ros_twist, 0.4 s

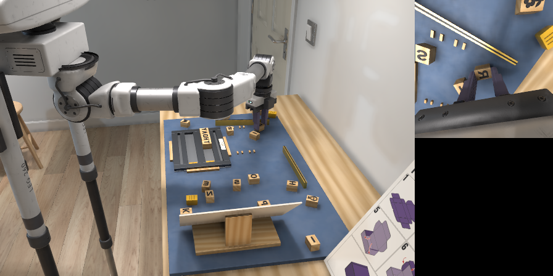R 705 358 40, 0 1 -100, 62 78 1, 29. Base. Camera 744 -839 677, -16 85 -50, 98 18 -3

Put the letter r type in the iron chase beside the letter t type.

twist: {linear: {x: -0.050, y: -0.055, z: 0.082}, angular: {x: -0.02, y: 0.00, z: -0.19}}
gripper: {position: 0.023}
cmd_vel: {linear: {x: 0.000, y: 0.000}, angular: {z: 0.000}}
